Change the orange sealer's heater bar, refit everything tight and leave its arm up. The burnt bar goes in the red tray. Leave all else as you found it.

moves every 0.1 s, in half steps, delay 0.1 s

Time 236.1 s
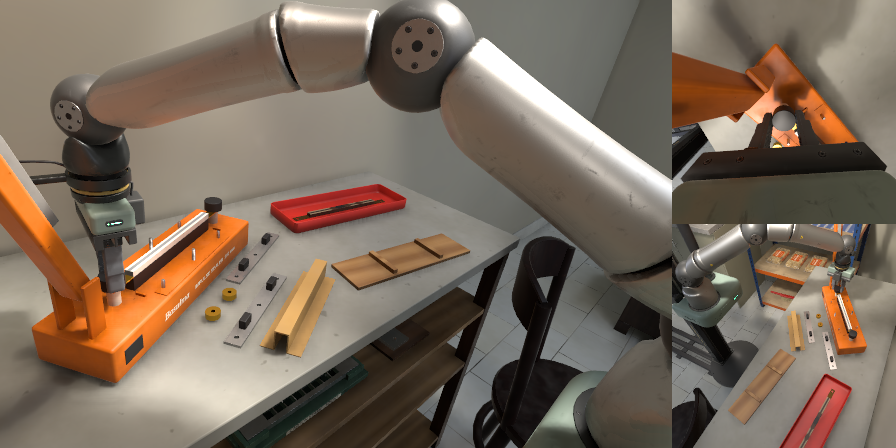C527 R434593369499600500439499579032e519508353

R500498500
hold
hold
R500498500500500500512
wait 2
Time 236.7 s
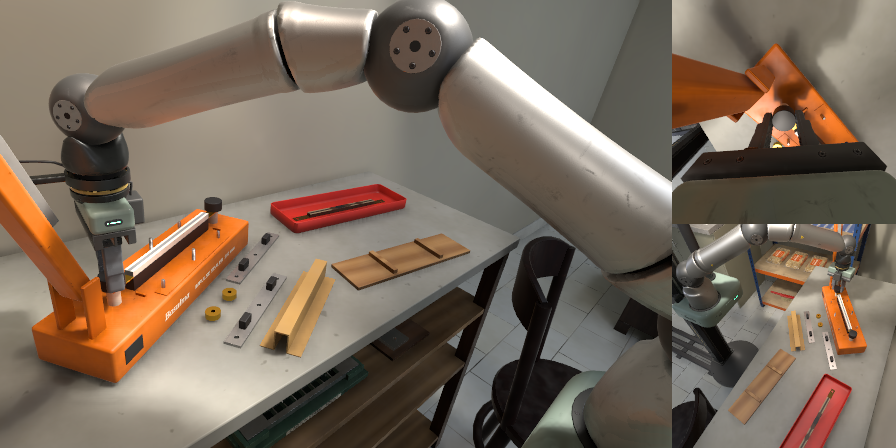C527 R434593369500600500439500579043e519508352

hold
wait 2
R500484500
R503470501500498500500
R514470507500494500500
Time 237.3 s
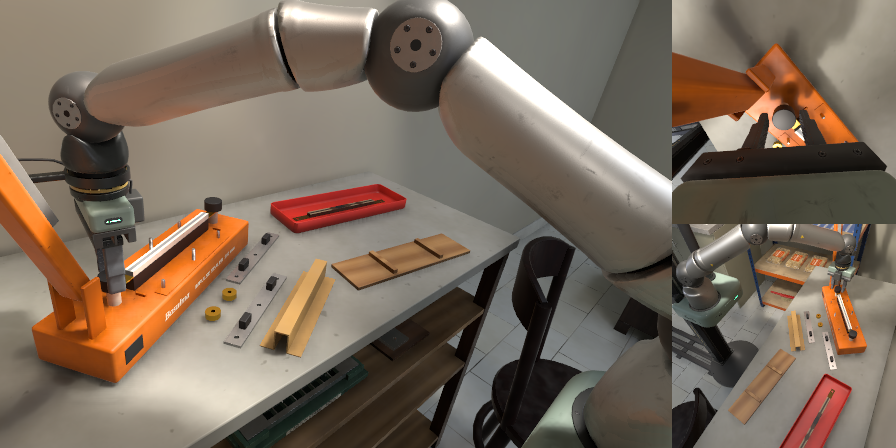C527 R434591369500600500439500579044e520507352

R530482519500490500500
R551494533500484500500
R572504545500480500491
R581510551499478498500
